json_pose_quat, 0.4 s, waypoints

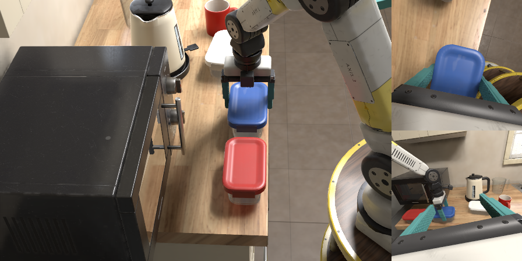R 437 -113 311, 63 75 -23, 78 -62 13, 110. L 532 145 62, 9 -9 -99, -71 -70 0, 97. Camera -299 918 1016, 60 -43 -68, -63 -77 -7
{"right": {"position": [0.437, -0.113, 0.311], "rotation": [0.226, -0.687, -0.376, -0.580], "gripper": 0.110}, "left": {"position": [0.532, 0.145, 0.062], "rotation": [0.027, 0.920, -0.387, 0.059], "gripper": 0.097}}

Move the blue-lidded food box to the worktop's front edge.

{"left": {"position": [0.533, 0.144, 0.049], "rotation": [0.025, 0.919, -0.390, 0.059], "gripper": 0.092}}
